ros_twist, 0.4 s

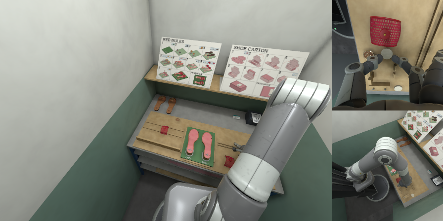R 414 -283 851, 0 0 -100, 99 -16 0, 23, tips 0 -25 176, 30 124 158, 0 21 178, -30 121 160. Base. Camera 19 168 1711, 67 10 -73, 15 -99 0

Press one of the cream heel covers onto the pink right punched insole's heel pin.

twist: {linear: {x: 0.000, y: 0.000, z: -0.031}, angular: {x: 0.00, y: 0.00, z: 0.00}}
gripper: {position: 0.024}
thumb: {thumb_x: 0.000, thumb_y: 0.000, thumb_z: 0.000}
index: {index_x: 0.000, index_y: 0.000, index_z: 0.000}
middle: {middle_x: 0.000, middle_y: 0.000, middle_z: 0.000}
ring: {ring_x: 0.000, ring_y: 0.000, ring_z: 0.000}
cmd_vel: {linear: {x: 0.000, y: 0.000}, angular: {z: 0.000}}
